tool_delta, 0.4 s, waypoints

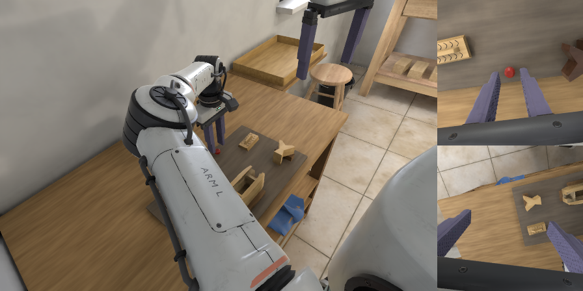R 231 273 528, 0 100 0, -89 0 -45, 128. L -46 524 536, 0 100 1, -66 1 -76, 34. Base. Camera 576, -5 70 71, 100 7 0

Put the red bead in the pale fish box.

R500500500 L500499522
